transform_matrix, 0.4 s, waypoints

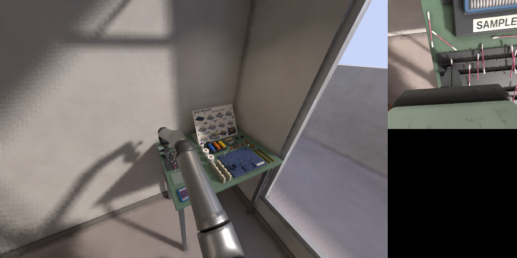R 769 -1 23, 10 -1 -99, -2 -100 0, 1. Base. Camera 14 113 719, 77 -35 -53, -41 -91 0
matrix: 0.995 -0.021 0.100 0.769 -0.020 -1.000 -0.007 -0.001 0.101 0.005 -0.995 0.023; gripper: 0.001
base: 0.000 0.000 0.000

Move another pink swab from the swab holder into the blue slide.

matrix: 0.995 -0.021 0.101 0.742 -0.020 -1.000 -0.007 -0.005 0.101 0.005 -0.995 0.046; gripper: 0.000
